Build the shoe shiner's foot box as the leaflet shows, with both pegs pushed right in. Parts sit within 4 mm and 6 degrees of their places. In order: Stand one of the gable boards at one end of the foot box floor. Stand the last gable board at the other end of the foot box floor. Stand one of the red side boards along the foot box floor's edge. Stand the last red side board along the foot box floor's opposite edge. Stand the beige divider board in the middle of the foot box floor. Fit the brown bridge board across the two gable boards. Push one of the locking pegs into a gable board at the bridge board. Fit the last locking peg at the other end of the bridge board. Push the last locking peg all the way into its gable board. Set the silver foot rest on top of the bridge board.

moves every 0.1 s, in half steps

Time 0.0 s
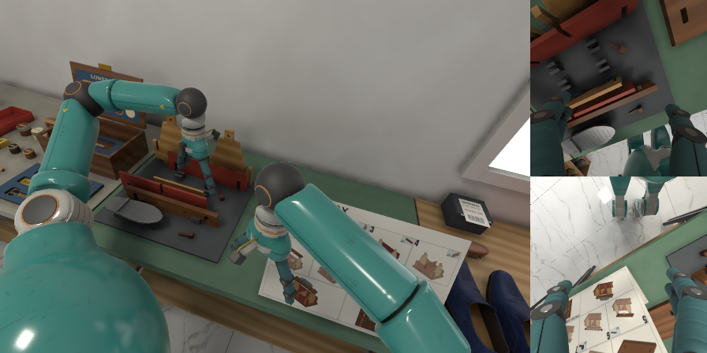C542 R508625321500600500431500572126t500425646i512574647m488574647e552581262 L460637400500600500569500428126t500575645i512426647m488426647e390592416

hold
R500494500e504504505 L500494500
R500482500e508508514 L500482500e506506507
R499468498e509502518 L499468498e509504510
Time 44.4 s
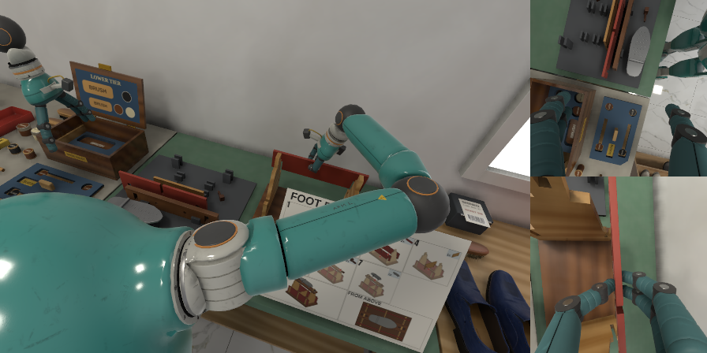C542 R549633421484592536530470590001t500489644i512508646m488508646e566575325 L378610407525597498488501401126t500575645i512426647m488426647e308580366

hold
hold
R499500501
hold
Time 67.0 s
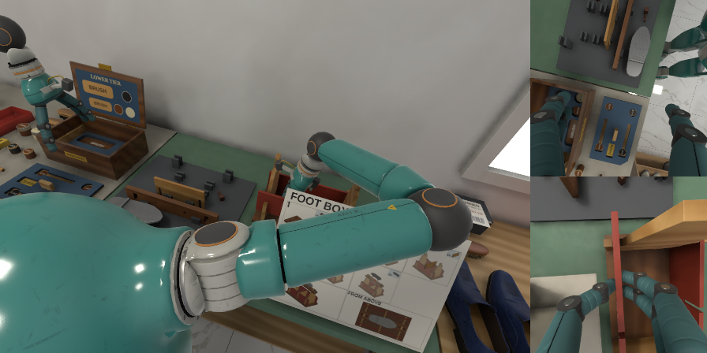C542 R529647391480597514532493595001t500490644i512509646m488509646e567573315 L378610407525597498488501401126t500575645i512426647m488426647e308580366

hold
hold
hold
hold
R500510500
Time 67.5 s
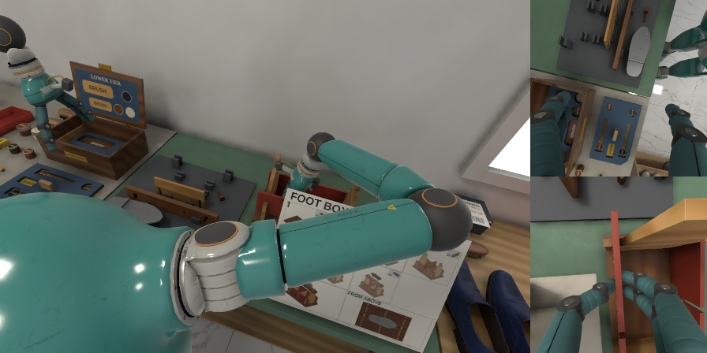C542 R529647391480597514532493595001t500490644i512509646m488509646e567573315 L378610407525597498488501401126t500575645i512426647m488426647e308580366

R499522499
R499528499
R500526500
R500522500501500499500
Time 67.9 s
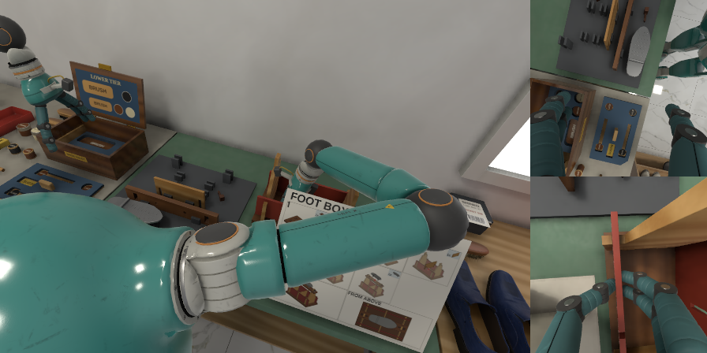C542 R529653391481597514532493595001t500490644i512509646m488509646e568574316 L378610407525597498488501401126t500575645i512426647m488426647e308580366

R500516500
R500510500
R500506500
hold
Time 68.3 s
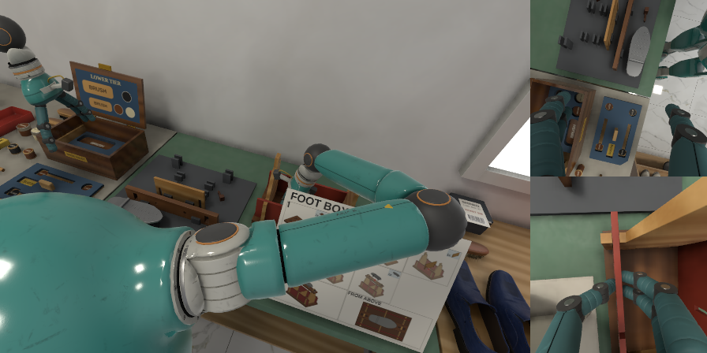C542 R529655391481597515532492594001t500490644i512509646m488509646e568575316 L378610406525597498488501401126t500575645i512426647m488426647e308580366

R500502500t500521489i500483491m500481491
Rt500507497i500494498m500493498
Rt500499500i500501500m500501500
Rt500498500i500502500m500502500
Rt500497500i500503500m500503500
Rt500496500i500503500m500504500
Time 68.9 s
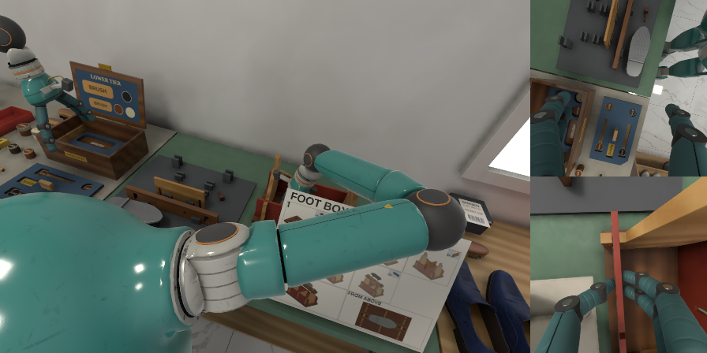C542 R529655391481597515532492594007t500487645i512512646m488511647e568575317 L378610407525597498488501401126t500575645i512426647m488426647e308580366

Rt500490500i500509500m500510499
Rt500492500
Rm500506500
hold
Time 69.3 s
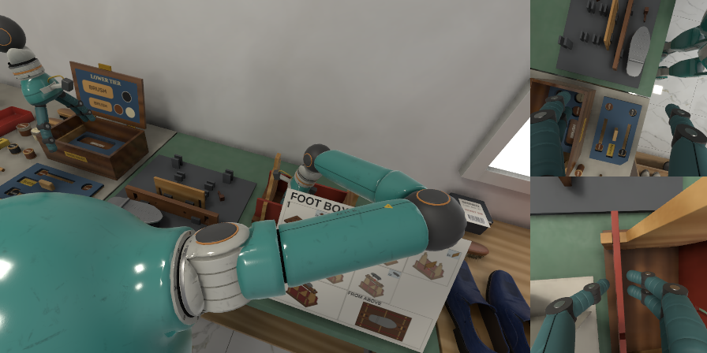C542 R529655391481597515532492594024t500478645i512520646m488520646e568575317 L378610406525597498488501401126t500575645i512426647m488426647e308580366

hold
hold
R500480500
R500456500t500499500i500502500m500501500
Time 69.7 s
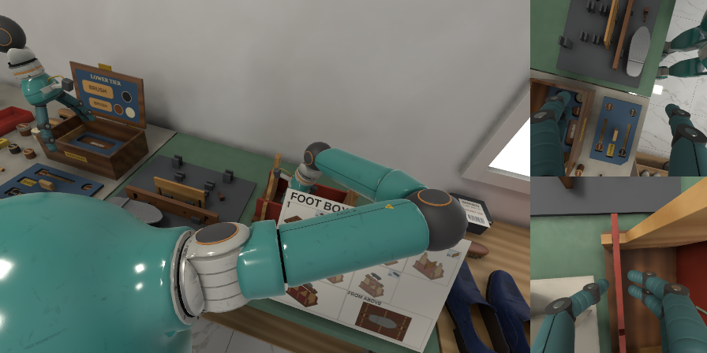C542 R529652391481597515532492594026t500478645i512521646m488521647e568574316 L378610407525597498488501401126t500575645i512426647m488426647e308580366

R500438500
R497430500
R489418497
R473414492499500499500
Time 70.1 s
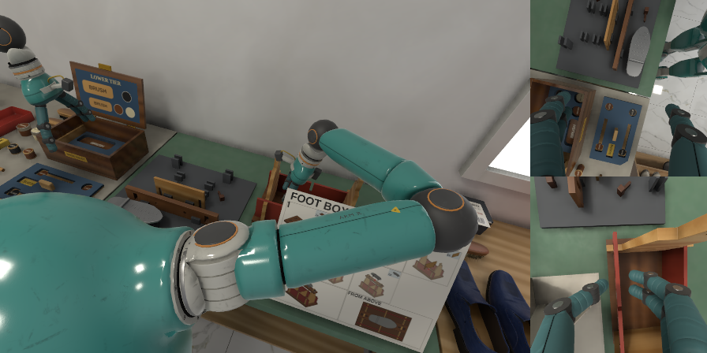C542 R527635391481597515532492594028t500477645i512522646m488522647e567571313 L378610407525597498488501401126t500575645i512426647m488426647e308580366

R444434483496500496500
R419462479496500493500e494492529
R406490488496498490500e487498563
R404508504495498488500e482506590
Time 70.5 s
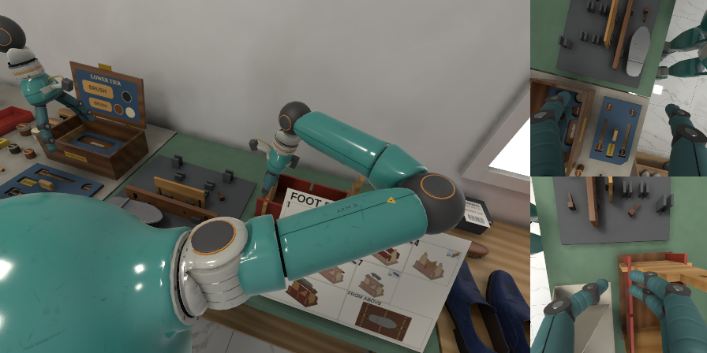C542 R510629388488599512530492595028t500477645i512522646m488522647e566569320 L378610406525597498488501401126t500575645i512426647m488426647e308580366

R405520524492500488500
R409520540495500488500
R409520545496498490500
R406516542496498493500
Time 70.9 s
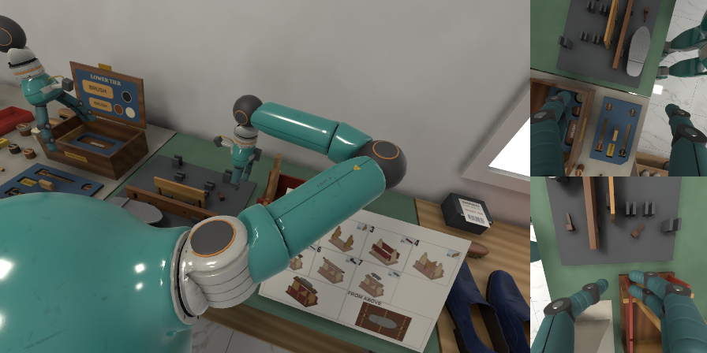C542 R490633395496600507529494596028t500477645i512522646m488522647e556573346 L378610407525597498488501401126t500575645i512426647m488426647e308580366

R405514538497500494500
R405512532499500496500e424504586
R402510529500500497500e420500576
R401508528500500497500
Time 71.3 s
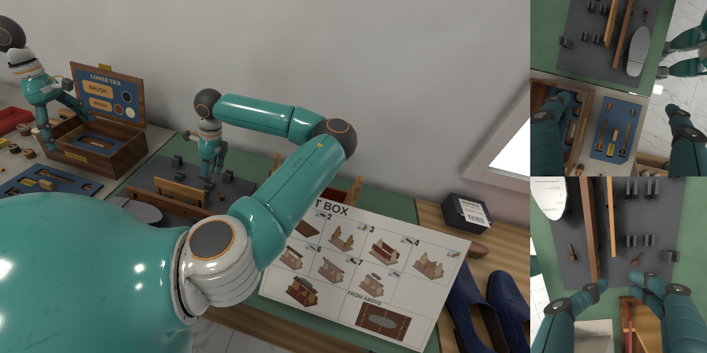C542 R468635402500600506529494596028t500477645i512522646m488522647e540575366 L378610406525597498488501401126t500575645i512426647m488426647e308580366

R402510527
R408514524499500499500
R417518522
R428526519
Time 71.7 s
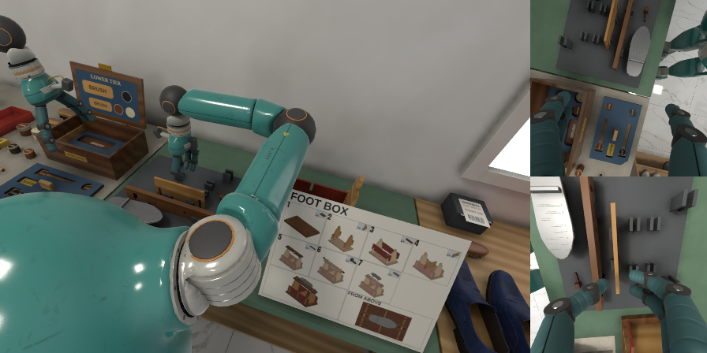C542 R449639407502600505529495596028t500477645i512522646m488522647e521577378 L378610407525597498488501401126t500575645i512426647m488426647e308580366

R453534513500498500500
R476538506e475514512 L500500500
R491534502
R497522500
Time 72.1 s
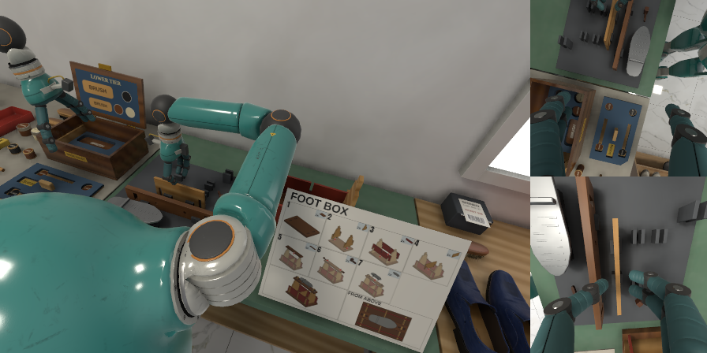C542 R444646409502600505528495596028t500477645i512522646m488522647e514581381 L378610407525597498488501401126t500575645i512426647m488426647e308580366

R500512500
hold
hold
hold
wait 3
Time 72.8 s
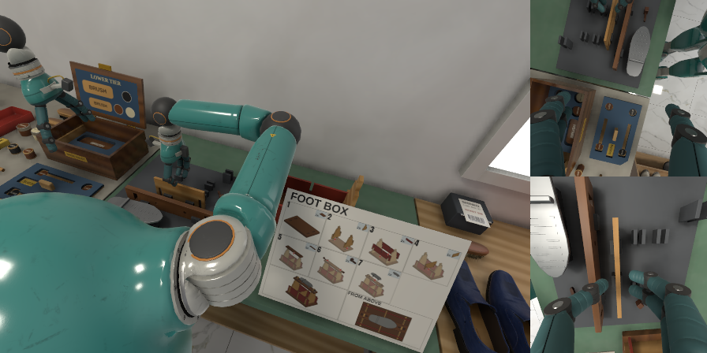C542 R444647409502600505528495596028t500477645i512522646m488522647e514582381 L378610407525597498488501401126t500575645i512426647m488426647e308580366

R500518500
R501536501501502499500
R501546501
R500544500
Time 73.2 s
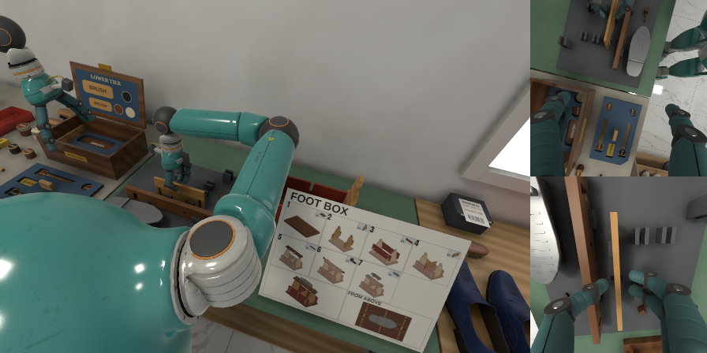C542 R444655409502600505529494595028t500477645i512522646m488522647e514585381 L378610407525597498488501401126t500575645i512426647m488426647e308580366

R500542500
R500536500
R500520500
hold
